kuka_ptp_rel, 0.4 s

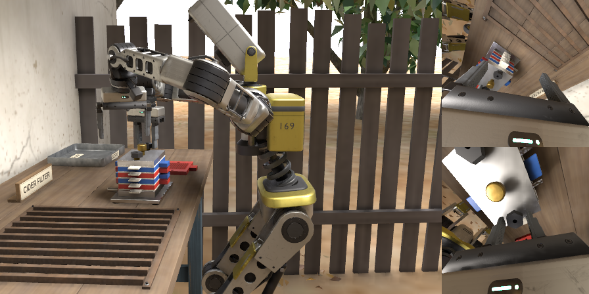R joints 94 14 -78 101 97 -102 -159, 368 7 149, 0 0 -100, 93 -38 0, 44. L joints 134 60 -113 109 120 -88 -26, 396 239 230, 6 -20 -98, 95 30 0, 110. Torso joints 340. Base. Camera 164 1500 461, -2 -98 -21, -100 2 0

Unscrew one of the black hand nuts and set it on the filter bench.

R: PTP_REL {A1 1.82, A2 0.28, A3 -1.30, A4 -0.25, A5 1.49, A6 1.09, A7 10.62}
L: PTP_REL {A1 0.28, A2 -0.23, A3 0.20, A4 -0.40, A5 0.34, A6 -0.44, A7 -0.03}
SET_torso({t1 -3.5})
